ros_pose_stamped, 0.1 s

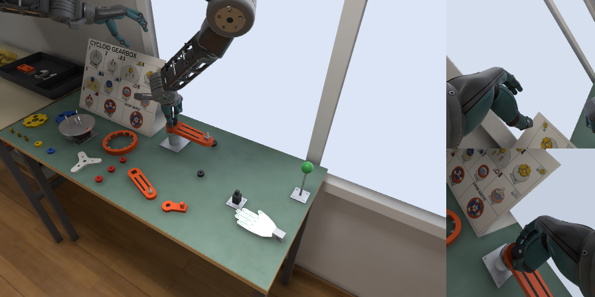R 286 -60 910, 0 -1 -100, 87 50 0, 36, tips 14 21 124, 24 72 125, 6 73 125, -10 40 58. L 327 98 1172, 45 -31 -84, -69 47 -55, 65, tips 15 -7 125, 21 -86 126, 4 -87 125, -12 -88 122. Base. Camera -359 -709 1555, 63 42 -66, 55 -83 0
right_pose: {position: {x: 0.2860, y: -0.0603, z: 0.9099}, orientation: {x: 0.500, y: 0.866, z: -0.003, w: 0.003}}
right_gripper: {position: 0.0364}
right_thumb: {thumb_x: 0.0141, thumb_y: 0.0213, thumb_z: 0.1239}
right_index: {index_x: 0.0244, index_y: 0.0724, index_z: 0.1253}
right_middle: {middle_x: 0.0062, middle_y: 0.0730, middle_z: 0.1255}
right_ring: {ring_x: -0.0098, ring_y: 0.0402, ring_z: 0.0585}
left_pose: {position: {x: 0.3274, y: 0.0979, z: 1.1720}, orientation: {x: -0.446, y: 0.848, z: -0.255, w: 0.133}}
left_gripper: {position: 0.0647}
left_thumb: {thumb_x: 0.0151, thumb_y: -0.0069, thumb_z: 0.1246}
left_index: {index_x: 0.0210, index_y: -0.0864, index_z: 0.1256}
left_middle: {middle_x: 0.0041, middle_y: -0.0868, middle_z: 0.1252}
left_ring: {ring_x: -0.0125, ring_y: -0.0875, ring_z: 0.1216}
base: {forward: 0.0000, left: 0.0000, turn_left: 0.000}

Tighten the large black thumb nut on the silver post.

right_pose: {position: {x: 0.2871, y: -0.0603, z: 0.9104}, orientation: {x: 0.293, y: 0.956, z: -0.001, w: 0.001}}
right_gripper: {position: 0.0371}
right_thumb: {thumb_x: 0.0143, thumb_y: 0.0208, thumb_z: 0.1239}
right_index: {index_x: 0.0244, index_y: 0.0728, index_z: 0.1253}
right_middle: {middle_x: 0.0063, middle_y: 0.0730, middle_z: 0.1254}
right_ring: {ring_x: -0.0098, ring_y: 0.0402, ring_z: 0.0590}
left_pose: {position: {x: 0.3274, y: 0.0983, z: 1.1720}, orientation: {x: -0.446, y: 0.848, z: -0.254, w: 0.133}}
left_gripper: {position: 0.0648}
left_thumb: {thumb_x: 0.0152, thumb_y: -0.0075, thumb_z: 0.1245}
left_index: {index_x: 0.0210, index_y: -0.0864, index_z: 0.1251}
left_middle: {middle_x: 0.0036, middle_y: -0.0868, middle_z: 0.1253}
left_ring: {ring_x: -0.0125, ring_y: -0.0880, ring_z: 0.1216}
base: {forward: 0.0000, left: -0.0001, turn_left: 0.000}
